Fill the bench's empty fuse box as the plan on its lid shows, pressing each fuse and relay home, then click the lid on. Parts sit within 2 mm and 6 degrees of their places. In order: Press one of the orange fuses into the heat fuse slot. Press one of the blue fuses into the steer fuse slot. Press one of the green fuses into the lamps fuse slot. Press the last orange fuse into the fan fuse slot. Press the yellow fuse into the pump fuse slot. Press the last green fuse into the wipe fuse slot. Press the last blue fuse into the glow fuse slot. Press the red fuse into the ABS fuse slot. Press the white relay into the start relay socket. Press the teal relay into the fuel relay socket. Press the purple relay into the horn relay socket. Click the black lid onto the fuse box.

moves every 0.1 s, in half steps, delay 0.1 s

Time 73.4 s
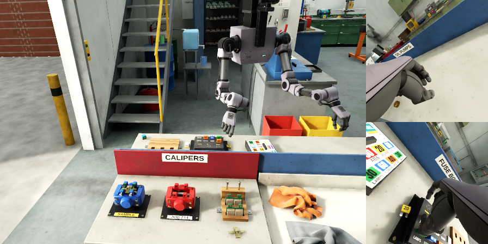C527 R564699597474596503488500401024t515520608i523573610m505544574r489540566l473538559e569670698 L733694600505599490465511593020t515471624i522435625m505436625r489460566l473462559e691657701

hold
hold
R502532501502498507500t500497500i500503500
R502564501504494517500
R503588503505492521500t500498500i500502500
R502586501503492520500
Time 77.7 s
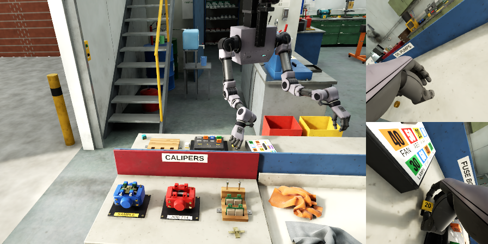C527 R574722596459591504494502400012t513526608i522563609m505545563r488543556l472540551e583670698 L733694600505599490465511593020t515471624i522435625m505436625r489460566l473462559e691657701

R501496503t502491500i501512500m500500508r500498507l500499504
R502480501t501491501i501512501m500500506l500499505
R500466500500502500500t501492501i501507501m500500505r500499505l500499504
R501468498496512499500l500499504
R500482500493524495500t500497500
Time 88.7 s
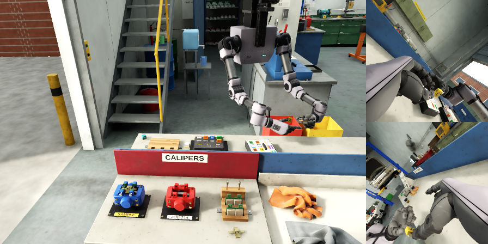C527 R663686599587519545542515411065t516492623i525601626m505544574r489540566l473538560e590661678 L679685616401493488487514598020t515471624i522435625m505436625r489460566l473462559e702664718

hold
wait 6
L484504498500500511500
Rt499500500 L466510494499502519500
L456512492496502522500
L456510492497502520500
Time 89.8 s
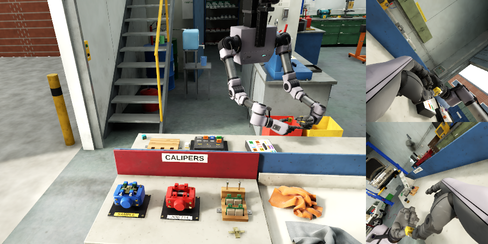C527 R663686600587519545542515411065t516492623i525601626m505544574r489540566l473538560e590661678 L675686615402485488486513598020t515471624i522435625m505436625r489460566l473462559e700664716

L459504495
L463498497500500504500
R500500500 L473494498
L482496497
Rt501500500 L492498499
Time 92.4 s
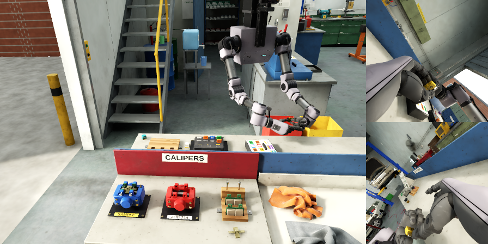C527 R663686599587519545542515411065t516493623i526602626m505544574r489540566l473538560e590661678 L665686614403477489486513598020t515471624i522435625m505436625r489460566l473462559e694664713

L501498498501502496500t500495500i499506500m500505500
L503498499500502496500t500495500m500505500
Rt499500500 Lt500495500i499506500m500505500
Lt500495500i499506500m500505500
Lt500495500i499506500m500505500
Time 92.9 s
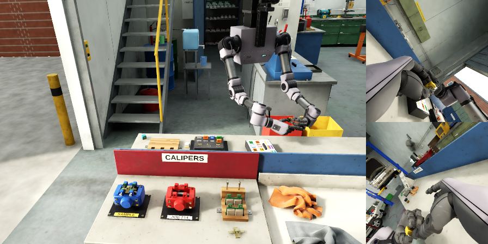C527 R663686599587519545542515411065t516493623i526602626m505544574r489540566l473538560e590661678 L665685614403479490487513598008t515465625i521442626m505442625r489460566l473462559e694664713

Lt500500499i500502500m500505500
Lt501492497i500506498m500503498
Lt502477491i499513495m500509495r500500498l500500498
Rt501500500 Lt505464483i498518492m500514491r500500497
Lt506461479i498521490m500517490l500500497
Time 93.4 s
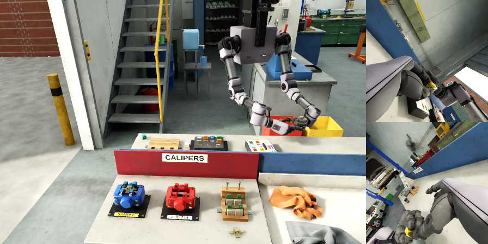C527 R663686599587519545542515411066t515493623i526602625m505544574r489540566l473538560e590661678 L665685614403479490487513598004t515464624i521445626m505445625r489460565l473462558e694664713

Lt506462480r500500497
R496498500 Lr500500497l500500498
R489498500 Ll500500498
R483498500 Lr500500497l500500498
R481496499t500498500
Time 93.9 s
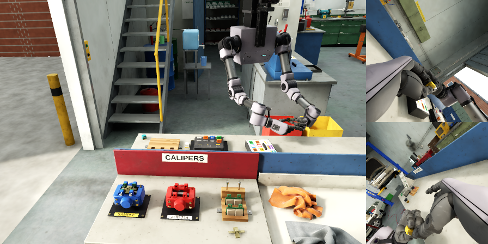C527 R661686600587519545542515411065t516493623i526603625m505544574r489540566l473538560e589661678 L665685614403479490487513598003t515462624i521445626m505445625r489460560l473462555e694664713

R478494500t499496500 Lt506463480i498522489r500499497l500499498
R475494499t499496500
R477496500
R483498500t500499500 Lr500499499l500499498
R489498500
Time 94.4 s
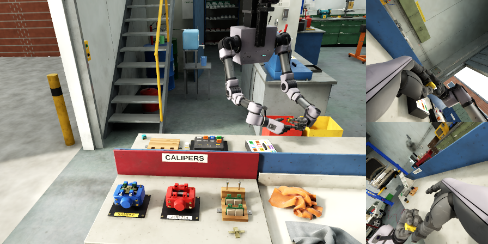C527 R656685599587519545542515411070t515488623i526603625m505544574r489540566l473538560e585662679 L665685614403479490487513598003t515463624i521445626m505445625r488459557l473461552e694664713

hold
Lr500499499l500499500
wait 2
Rm500500504
Rm500504522
Ri500503499m500527543
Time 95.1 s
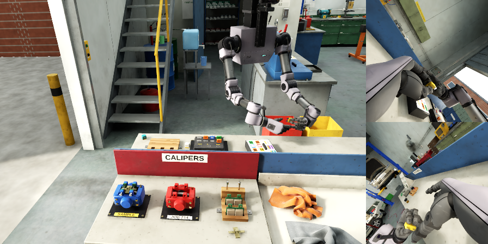C527 R655684599587519545542515411070t515488623i526603625m505544577r489540566l473538560e584662679 L665685614403479490487513598003t515463624i521445626m505445625r488457556l472460551e694664713

Rm500552545
Rm500555527
Rm500537508
Rm500517500
hold
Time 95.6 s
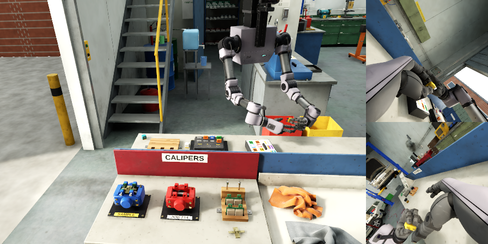C527 R655684599587519545542515411096t515488623i526606624m505603626r489540566l473538560e584662679 L665685614403479490487513598003t515463624i521445626m505445625r488457556l472460551e694664713

hold
B499496499
B498490496
B496482494
B494474491
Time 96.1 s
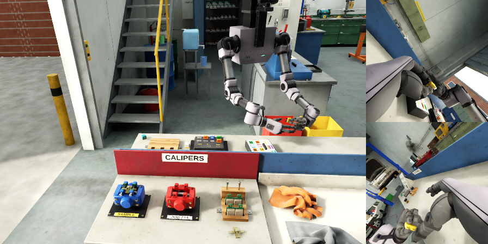C527 R652684599588519544542515410096t515488623i526606624m505606626r489540566l473538560e582662679 L662685614403480491488513598003t515463624i521445626m505445625r488457556l472460551e692664712

B492467489
B490461486
B488455484
B487449482
B486444481
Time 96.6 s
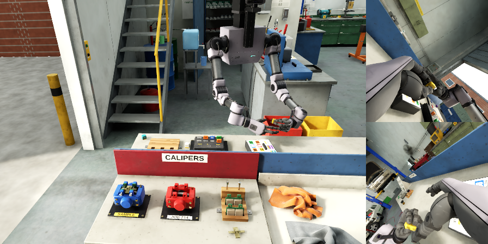C527 R625684598590519540537515409096t515488623i526606624m505606626r489540566l473538560e561662681 L636685612402480495493513599003t515463624i521445626m505445625r488457556l472460551e673664709

B484438479
B483435477
B483433476
B482429475
B481426474
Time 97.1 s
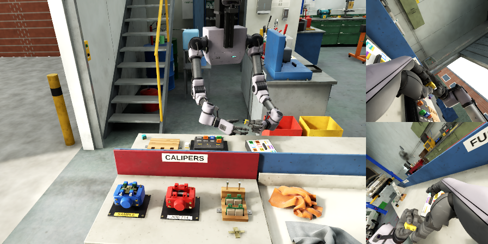C527 R580684598593519533530515406096t515488623i526606624m505606626r489540566l473538560e524662685 L592685611402480503500513599002t515463624i521445626m505445625r488457556l472460551e637664705

B480425474
B481427474
B481427474
B482429475
B482430476
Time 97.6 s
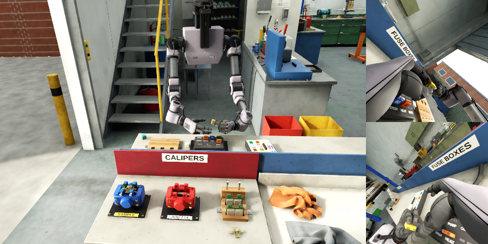C527 R527684603595519524521515403096t515488623i526606624m505606626r489540566l473538560e480662695 L540685614403479512510513599002t515462624i521445626m505445625r488457556l472460551e595664704

B483433477
B484438478
B485441479
B486446481
Lt507463480 B487450483
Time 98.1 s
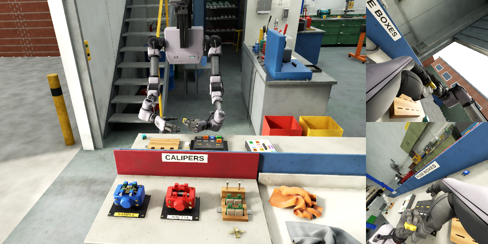C527 R482684611597519516513515402096t515488623i526606624m505606626r489540566l473538560e442662707 L496685622404479520517513598002t515462624i521445626m505445625r488457556l472460551e557664707

B489457485
B491465487
B493472490
B495479493
B497486495
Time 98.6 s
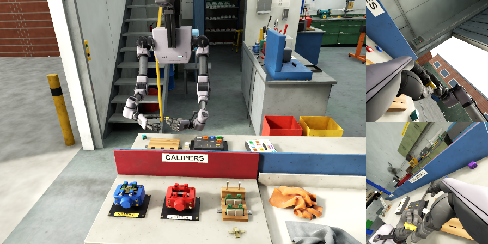C527 R456684618597519512509515402096t515488623i526606624m505606626r489540566l473538560e418662716 L470685628405479524522513597002t515462624i521445626m505445625r488457556l472460551e533664710

B499493497
hold
hold
hold
hold
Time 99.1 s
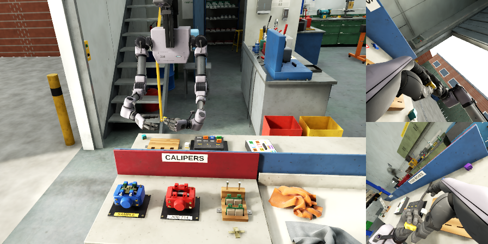C527 R453684618598519511508515402096t515488623i526606624m505606626r489540566l473538560e414662718 L467685628405479525523513596002t515462624i521445626m505445625r488457556l472460551e529664711

Rt500501500i500499500m500499499 L515500493499498487500
Rt500504501i500496501m500495500 L535500486495496473500
Rt500507501i499493501m500492500 L561502476492492454500
Rt500509501i499493500m500490500 L572502469488490442500
Rt500511501i500494499m500490500 L579500466486490435500
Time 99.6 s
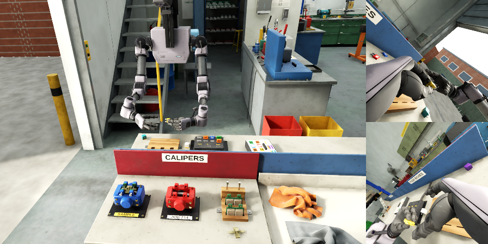C527 R452684618598519511508515402090t515493624i525596627m505600625r489540566l473538560e414662718 L476687625402503522522512597002t515462624i521445626m505445625r488457556l472460551e533665714

Rt500511500m500489500 L577500465488490436500
Rt500511500i500496499m500489500 L577500465488488436500
Rt500511500i499493500m500489500 L576502465486488435500
Rt500511500i499491500m500489500 L575502466487490433500
Rt500510500i499490500m500489500 L573504466489490434500
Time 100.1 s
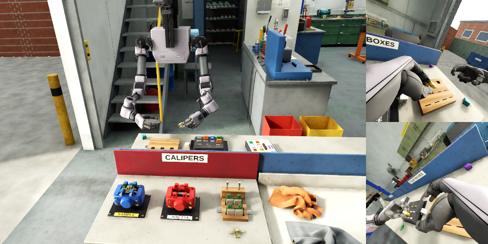C527 R452684618598519511508515402060t515510625i524587626m505583625r489540566l473538560e414662718 L497689615419558509519511598002t515462624i521445626m505445625r488457556l472460551e539666716

Rt500510500i499490500m500489500 L573504466489490434500
Rt500509500i499490500m500489500 L570508467487490433500
Rt500509500i499490500m500493500 L570510469487490433500
Rt500509500m500495500 L568510468489490434500
Rt500504500i499493500m500496500 L563510468489490438500
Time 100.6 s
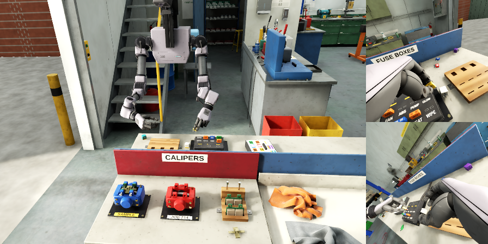C527 R452684618598519511508515402030t515525625i523571626m505568625r489540566l473538560e414662718 L517692606464593495516511598002t515462624i521445626m505445625r488457556l472460551e534664712

Rt500500499i500497500m500499500 L551512472490492447500
Rt501509497i499492498m500494498r500500499l500500499 L532522482494496466500
Rt500501500i500497500m500499500r500501500l500499500 L516528491497498480500
Rt500506499i500495499m500497499l500500499 L505526498
Rt501516495i499491497m500492497r500501498l500500498 L500520500
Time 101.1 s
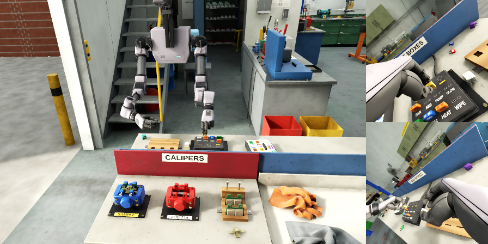C527 R452684618598519511508515402017t516531624i522563625m505563625r489540566l473537559e414662718 L529696601497599488514512598002t515462624i521445626m505445625r488457556l472460551e529663710

Rt499498501i500501500m500501501r500499500l500501500
Rr500499501l500500501
Rt499489503m500506502
hold
L500502500
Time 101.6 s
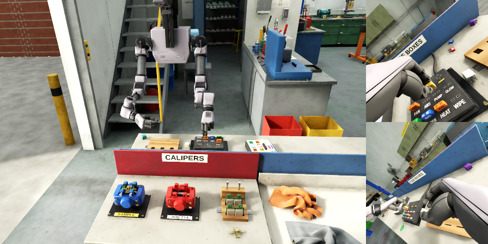C527 R452684618598519511508515402019t515530624i522564625m505564625r489540566l473538559e414662718 L529698601498599488514512598002t515462624i521445626m505445625r488457556l472460551e528663710

L502510501502504501500
L503520499502506501500
L504524495502504501500
L504524495
L503522493
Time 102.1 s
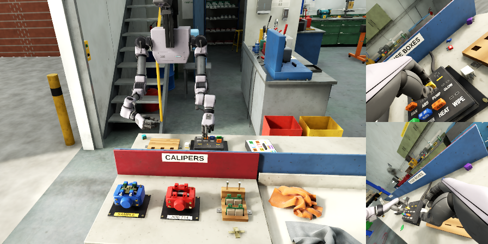C527 R452684618598519511508515402020t515529624i522564625m505564625r489540566l473538559e414662718 L529702601497599490517511598002t515462624i521445626m505445625r488457556l472460551e529663709

L503518493
L502516494t507464481i498523489
L503516499
hold
L499508502
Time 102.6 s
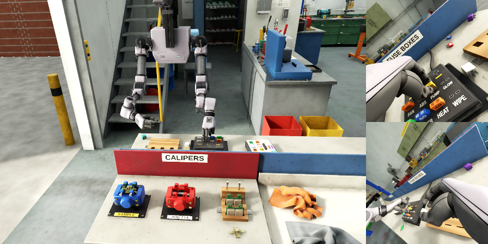C527 R452684618598519511508515402020t515529624i522564625m505564625r489540566l473538559e414662718 L530706599497599490517511598002t515463624i521445626m505446625r488457556l472460551e530662708

hold
hold
L499508502t507459476i498526486m500519489
L500514506t508454470i498529483m500522486
L499522508t509453469i498530483
L499530513
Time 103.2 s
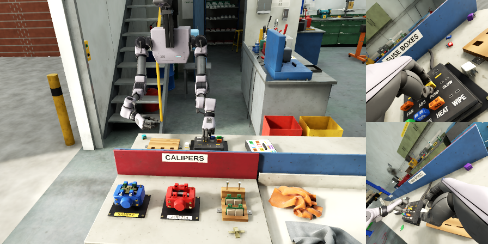C527 R452684618598519511508515402020t515529624i522564625m505564625r489540566l473538559e414662718 L530707599497599489517511598002t515462624i521445626m505446625r488457556l472460551e530662708

L498536516
L499536519
L499536519t508453468i498528485m500523485
hold
hold
